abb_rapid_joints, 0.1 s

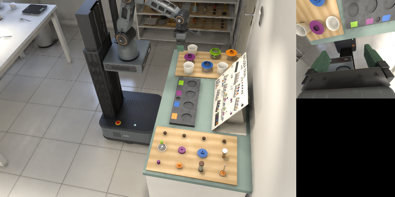R joints 14 8 104 0 68 -14, 453 -95 290, 0 0 -100, 0 -100 0, 94. Torso joints 480. Base. Camera 617 -1440 1268, -20 65 -73, 97 22 -8
MoveAbsJ [13.5,7.7,104.0,0.0,68.2,-13.6], vmax, fine, tool0;
g_MoveTo 94.0;
Set_torso [480.0];
Set_base [0.0,0.0,0.0];

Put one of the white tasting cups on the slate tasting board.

MoveAbsJ [13.5,8.4,103.5,0.0,68.3,-13.4], vmax, fine, tool0;
Set_base [4.9,0.0,-0.2];
